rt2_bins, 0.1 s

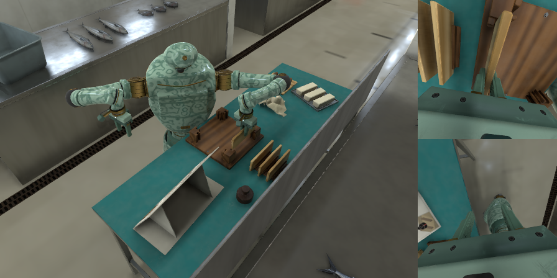R 399 -305 201, 0 0 -100, -70 -71 -1, 60. L 424 292 129, -1 2 -100, -76 -65 -1, 12. Base. Camera 1451 -45 1162, -69 10 -71, 15 99 0

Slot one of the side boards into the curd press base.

0 128 128 128 128 128 128 116 128 128 127 129 128 128 255 128 128 128
